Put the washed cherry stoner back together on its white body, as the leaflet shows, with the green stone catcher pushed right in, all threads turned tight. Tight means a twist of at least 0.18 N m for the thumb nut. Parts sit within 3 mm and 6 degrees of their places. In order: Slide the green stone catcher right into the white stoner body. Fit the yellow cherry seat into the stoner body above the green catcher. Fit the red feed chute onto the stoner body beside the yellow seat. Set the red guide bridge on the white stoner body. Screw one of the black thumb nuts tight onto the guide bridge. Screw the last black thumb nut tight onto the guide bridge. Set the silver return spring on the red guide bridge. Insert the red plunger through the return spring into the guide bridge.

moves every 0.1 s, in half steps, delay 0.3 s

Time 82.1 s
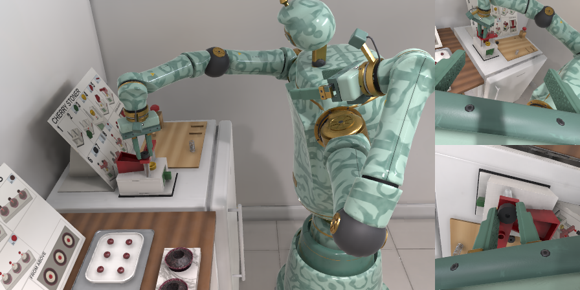C532 R433678522502600498407501463025e489625567 L540602462432533565569498572110e551643395

R502500501500614500500
R503500499500616500500
R503500499500616500500
R503500499500618500500
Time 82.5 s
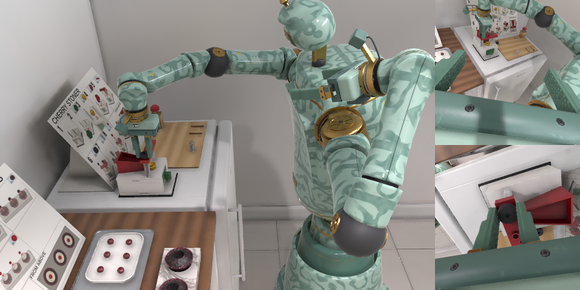C532 R433678522502600498406503534025e489625568 L539602462432533565569498572110e551643395

R503500499500616500500
R503500499500616500500
R503500499500616500500
R503500497500616500500
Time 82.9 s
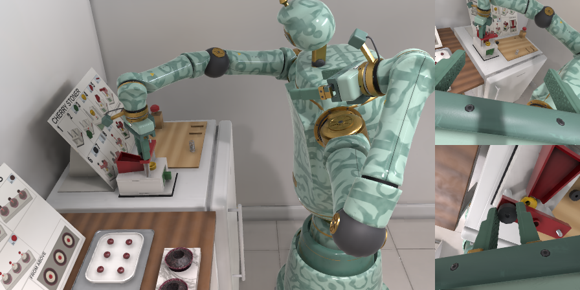C532 R433678522502600498453503588025e489626567 L539602462432533565569498572110e551643395

R503500497500616500500
R503500497500616500500
R503500497500618500500
R503500497500614500500
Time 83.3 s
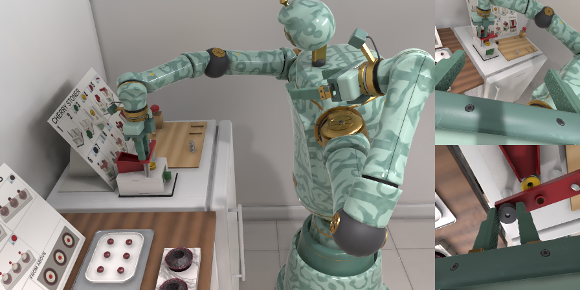C532 R433678522502600498533501594025e489626567 L540602462432533565569498572110e551643395

R503500497500616500500
R503500497500616500500
R502500494500616500500
R502500494500616500500
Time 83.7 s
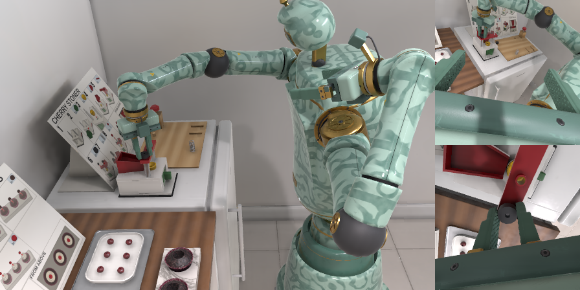C532 R433678522502600498596498529025e489626568 L540602462432533565569498572110e551643395

R501500496500608500500
R503500499498572499500
hold
hold
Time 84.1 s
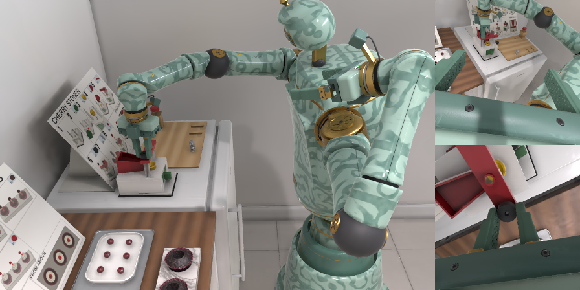C532 R433678521502600499587498451023e489626567 L539602462432533565569498572110e551643395

hold
R504500500500518500500
R504500500500532500500
R504500500500528500500
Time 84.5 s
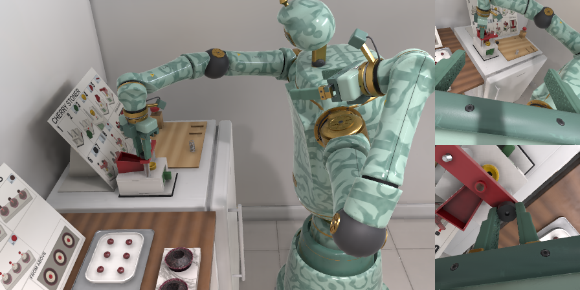C532 R433678521502600498580497441023e489626567 L539602462432533565569498572110e551643395

hold
hold
hold
R504500500501502498511
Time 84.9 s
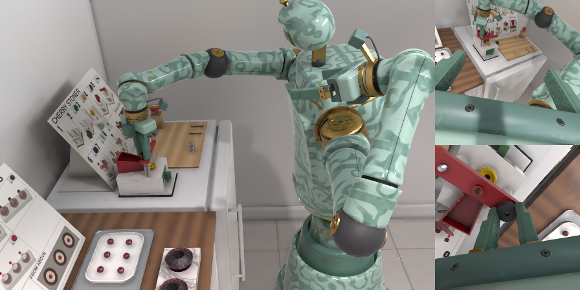C532 R433678522502600498571498429023e489626568 L539602462432533565569498572110e551643395

hold
R502498501
hold
R500486500
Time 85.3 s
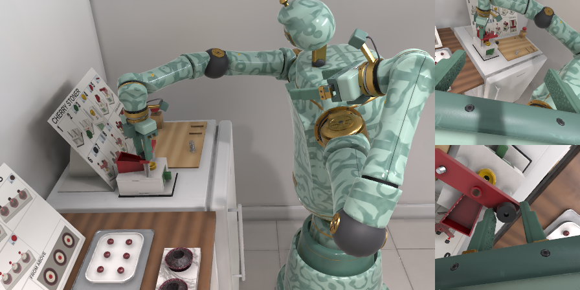C532 R433678521502600498570497429034e489626568 L540602462432533565569498572110e551643395

R502464501
R499444514500492500500
R492434536500478500500
R484442561500468500500
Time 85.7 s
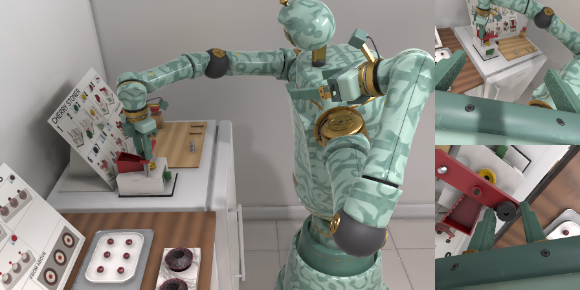C532 R433675521502600499570497428034e489625566 L540602462432533565569498572110e551643395

R479462584500462500500
R477490596502460501508
R474512602502460501500
R476534594501460498500
